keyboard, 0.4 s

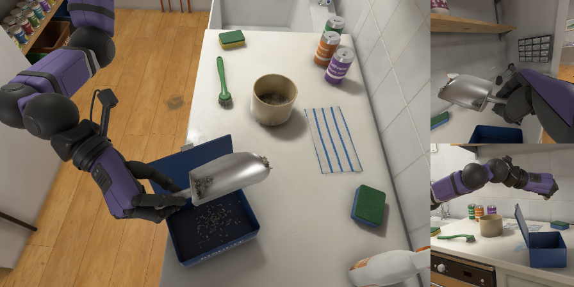R -77 424 161, 78 63 2, 20 -21 -96, 10, tips 15 33 122, 23 58 122, 6 58 122, -8 29 64, -17 31 57. Base. Camera 710, -2 85 53, 100 3 0

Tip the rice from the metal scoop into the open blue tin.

> a36 f56 s15 k1 e1 x10
